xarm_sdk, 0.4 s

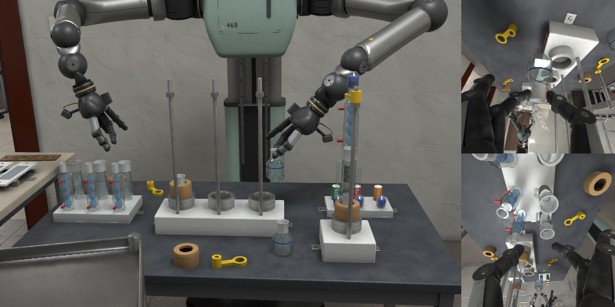R 449 -384 214, -1 34 -94, -100 -3 0, 46, tips 0 -33 145, 23 99 132, 0 31 146, -23 100 131. L 463 90 193, 5 -66 -75, 100 9 0, 21, tips 0 21 144, 23 -77 145, 0 -17 146, -23 -89 140. Base. Camera 1784 105 611, -95 -10 -31, -10 99 -3
right.set_servo_cartesian([449.2, -384.0, 213.6, -179.8, 20.0, -88.3])
right.set_gripper_position(307)
right.move_thumb(0.0, -32.6, 145.0)
right.move_index(23.0, 99.2, 132.2)
right.move_middle(0.0, 30.6, 146.4)
right.move_ring(-23.0, 100.2, 131.4)
left.set_servo_cartesian([463.0, 89.6, 193.5, -179.7, 41.8, 95.1])
left.set_gripper_position(138)
left.move_thumb(0.0, 20.7, 144.3)
left.move_index(23.0, -77.2, 145.0)
left.move_middle(0.0, -17.5, 145.9)
left.move_ring(-23.0, -88.7, 140.3)
base.move(0.0, 0.0, 0.0)

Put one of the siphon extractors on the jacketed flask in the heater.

right.set_servo_cartesian([427.1, -430.2, 188.9, -179.8, 20.1, -80.4])
right.set_gripper_position(311)
right.move_thumb(0.0, -32.9, 145.1)
right.move_index(23.0, 103.6, 127.9)
right.move_middle(0.0, 30.9, 146.5)
right.move_ring(-23.0, 103.3, 128.3)
left.set_servo_cartesian([512.4, 59.6, 199.5, -179.8, 42.1, 103.9])
left.set_gripper_position(34)
left.move_thumb(0.0, 9.7, 140.3)
left.move_index(23.0, -77.3, 145.0)
left.move_middle(0.0, -0.5, 138.9)
left.move_ring(-23.0, -89.4, 140.1)
